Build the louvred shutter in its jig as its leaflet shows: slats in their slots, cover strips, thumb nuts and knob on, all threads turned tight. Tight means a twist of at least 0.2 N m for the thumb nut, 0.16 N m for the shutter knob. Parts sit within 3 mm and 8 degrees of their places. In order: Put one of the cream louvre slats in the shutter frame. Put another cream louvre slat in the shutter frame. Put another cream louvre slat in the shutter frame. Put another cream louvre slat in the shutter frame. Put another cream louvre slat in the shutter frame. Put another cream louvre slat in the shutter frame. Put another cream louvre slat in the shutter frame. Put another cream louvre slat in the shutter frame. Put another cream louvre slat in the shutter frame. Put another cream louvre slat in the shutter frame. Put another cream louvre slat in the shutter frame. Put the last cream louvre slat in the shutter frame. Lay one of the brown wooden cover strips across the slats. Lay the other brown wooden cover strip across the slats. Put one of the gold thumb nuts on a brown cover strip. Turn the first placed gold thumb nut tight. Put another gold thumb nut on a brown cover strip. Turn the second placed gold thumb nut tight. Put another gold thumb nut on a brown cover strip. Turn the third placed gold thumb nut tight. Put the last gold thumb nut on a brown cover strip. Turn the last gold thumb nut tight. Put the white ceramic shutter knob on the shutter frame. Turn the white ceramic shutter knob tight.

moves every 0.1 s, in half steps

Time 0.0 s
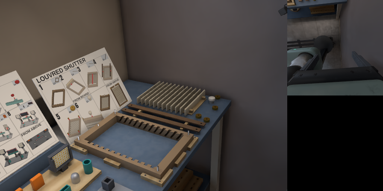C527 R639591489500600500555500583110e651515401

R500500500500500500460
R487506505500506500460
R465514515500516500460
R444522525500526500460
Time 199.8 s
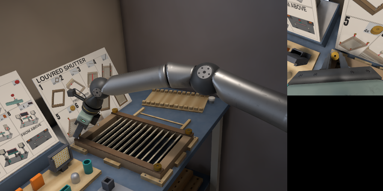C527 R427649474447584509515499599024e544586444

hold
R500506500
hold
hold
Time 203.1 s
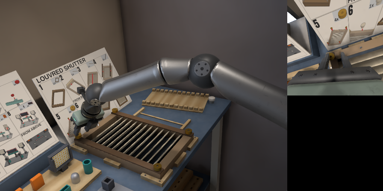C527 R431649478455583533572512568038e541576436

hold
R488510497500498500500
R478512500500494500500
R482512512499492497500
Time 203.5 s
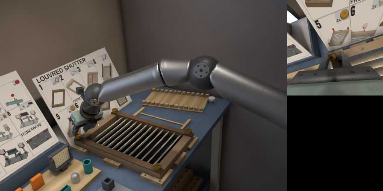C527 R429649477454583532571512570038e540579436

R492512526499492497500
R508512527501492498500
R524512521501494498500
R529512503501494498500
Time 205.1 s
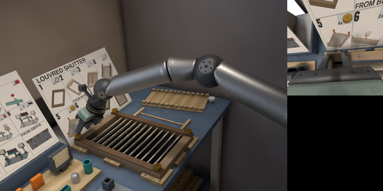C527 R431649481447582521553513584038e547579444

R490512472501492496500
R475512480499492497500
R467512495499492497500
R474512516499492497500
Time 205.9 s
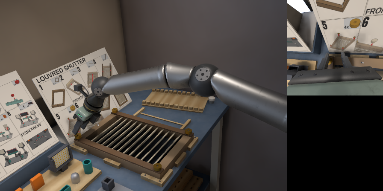C527 R428649482446583514543513589039e544587444

R525512485501492498500
R508512474502492497500
R490512472502492497500
R475512480499492497500
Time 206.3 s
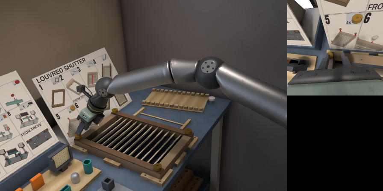C527 R430649478445582512538512592038e548583447

R466512496499492497500
R475512515501492498500
R488512528501492498500
R508512527501492498500
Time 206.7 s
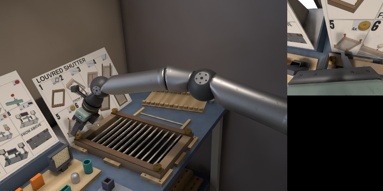C527 R425649480445583508532512594038e542592443

R521512519501494498500
R528512502
R523512487
R510512475
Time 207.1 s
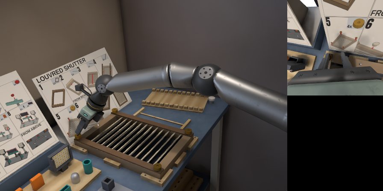C527 R430649481444583507530512595038e547588448

R493512471
R477512480
R469512496
R475512515
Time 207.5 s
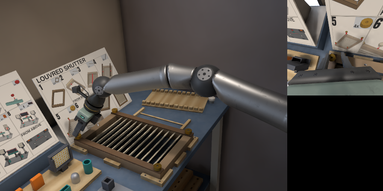C527 R426649478445583507530512595038e544590444

R489512527
R508512527
R523512520
R525512505
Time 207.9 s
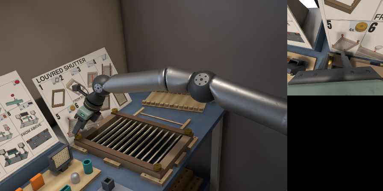C527 R427649482444583506530513595038e544592445

R520512489
R512512486
hold
hold
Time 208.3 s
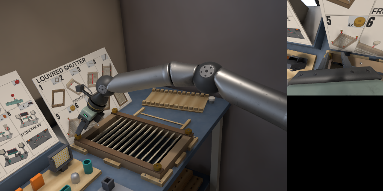C527 R430649480444583507530512595038e547587448

hold
R498512484501498498500
R492512476501496498500
R480512479
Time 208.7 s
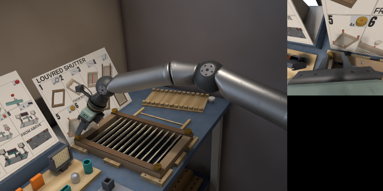C527 R429649479444582507529512595037e547586447

R470512494
R477514513
R488512525
R506512526
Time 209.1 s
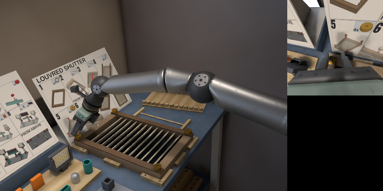C527 R425649480444583506528512595038e541593443

R523512520
R530512506e534474532
R525512488e531472526
R510512475
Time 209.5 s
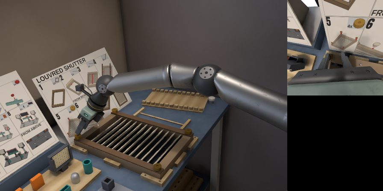C527 R430649481443582506529512595038e548588448

R493512471
R477512480
R467512495
R473512515
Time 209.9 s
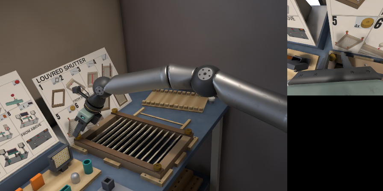C527 R427649478444583506528512595038e544590445

R488512528
R508512527
R523512520
R530512506
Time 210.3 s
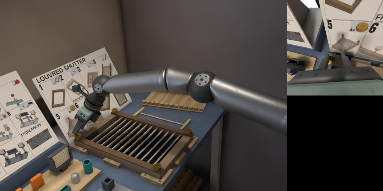C527 R427650482444583506528512595038e544592445

R525512488
R511512476
R493512471
R477512480
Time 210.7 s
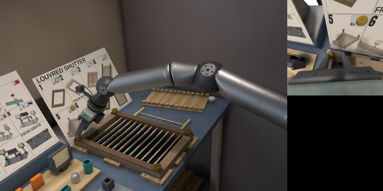C527 R429650478444582507529512595037e547587448

R469512496
R475512515
R489512527
R507512529
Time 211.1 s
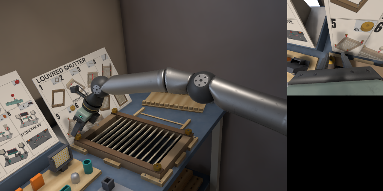C527 R425650480444583505528513595038e542594443

R521512522
R529512507
R527512489
R513512477
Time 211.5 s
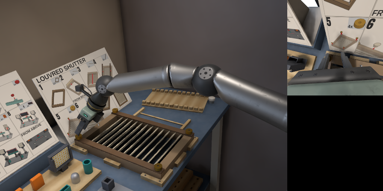C527 R429650481443582507529512595038e547588448

R499512470502498494500
R492504473506494492500
R492498480512490493500
R494496484513488495500
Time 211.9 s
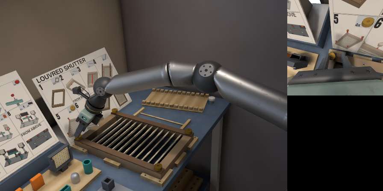C527 R429649476445583508526507596038e546585446

R493496486513490495500e493496488
R495504489509494497500e495502497
R499512497e497504501
R501516503
